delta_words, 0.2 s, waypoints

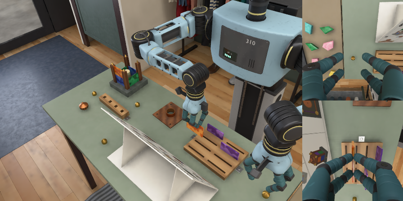R 95 746 676, 0 100 -2, 74 1 67, 0, tips 18 -6 131, 19 9 131, -19 9 130, -19 -6 131. L 241 644 369, 0 100 0, -67 0 74, 34, tips 19 25 131, 19 -25 131, -19 -25 131, -19 25 131. Base. Camera 895, -6 67 74, 100 10 0

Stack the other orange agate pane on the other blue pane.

R left 44 up 24 away 79 tipaway 1 ccw 1t500516492i500475486m500478487r500521487 L right 0 tipaway 0t500500500i500500500m500500500r500501500 B500500500
